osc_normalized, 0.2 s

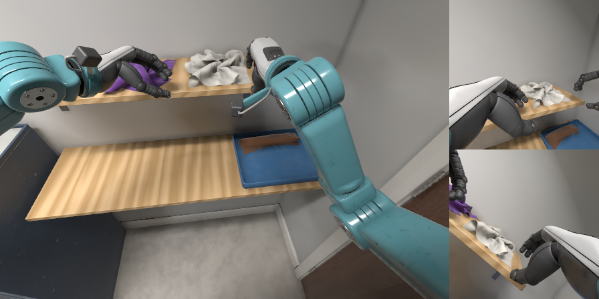R 549 -124 385, 65 0 -76, 76 1 65, 40, tips 15 19 125, 21 74 125, 4 74 125. L 539 73 385, 17 -74 -65, -97 -1 -24, 42, tips 15 -18 124, 21 -76 125, 4 -76 125. Base. Camera 125 -9 612, 67 -8 -74, -12 -99 0

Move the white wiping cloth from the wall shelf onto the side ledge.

[0.085, 0.003, 0.002, 0.000, 0.006, -0.001, 0.17, 0.000, 0.000, 0.000, 0.000, 0.000, 0.000, 0.000, 0.000, 0.000, 0.061, -0.015, 0.010, -0.046, 0.051, -0.011, 0.12, 0.000, 0.000, 0.000, 0.000, 0.000, 0.000, 0.000, 0.000, 0.000, 0.000, 0.000, 0.000]
